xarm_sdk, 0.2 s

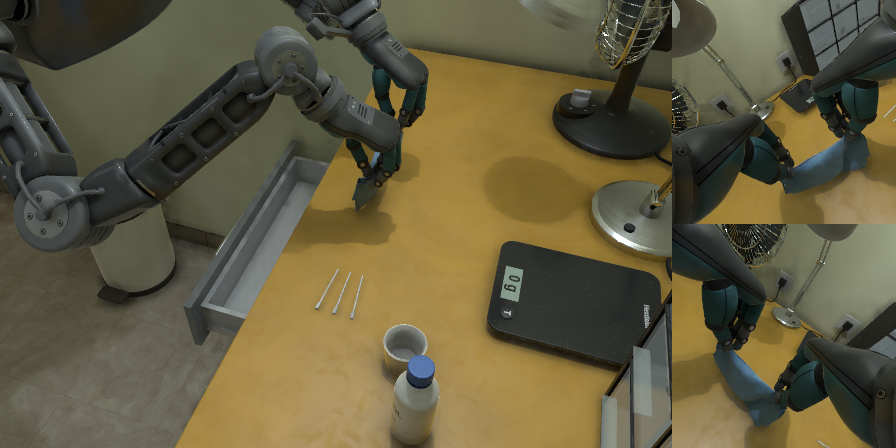R 592 -60 995, 2 11 -99, 95 31 5, 0, tips 15 39 125, 21 52 126, 4 50 125, -13 47 121. L 579 47 1005, 7 -10 -99, -100 -1 -7, 0, tips 16 -41 125, 22 -52 126, 3 -49 126, -12 -47 122. Base. Camera 865 -679 1561, -34 62 -71, 88 48 0
right.set_servo_cartesian([591.6, -60.1, 995.2, 177.0, -5.4, 108.5])
right.set_gripper_position(0)
right.move_thumb(14.6, 38.9, 124.6)
right.move_index(21.3, 51.6, 125.7)
right.move_middle(3.7, 50.3, 125.1)
right.move_ring(-12.7, 47.1, 121.4)
left.set_servo_cartesian([579.4, 46.5, 1005.4, -176.2, -5.6, -89.6])
left.set_gripper_position(0)
left.move_thumb(15.6, -40.7, 125.0)
left.move_index(22.1, -52.2, 126.1)
left.move_middle(3.5, -49.3, 125.6)
left.move_ring(-12.5, -47.3, 121.9)
base.move(0.0, 0.0, 0.0)

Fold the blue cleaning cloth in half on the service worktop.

right.set_servo_cartesian([563.8, -67.4, 983.2, 175.2, -5.7, 108.7])
right.move_thumb(15.9, 51.7, 120.2)
right.move_index(20.5, 44.6, 123.1)
right.move_middle(4.0, 48.6, 124.0)
right.move_ring(-12.6, 47.2, 121.1)
left.set_servo_cartesian([553.5, 39.0, 996.4, -174.5, -5.3, -89.8])
left.move_thumb(16.5, -55.1, 119.9)
left.move_index(20.6, -43.2, 122.7)
left.move_middle(3.9, -46.1, 124.0)
left.move_ring(-12.5, -48.0, 121.9)
base.move(0.1, 0.0, 0.0)
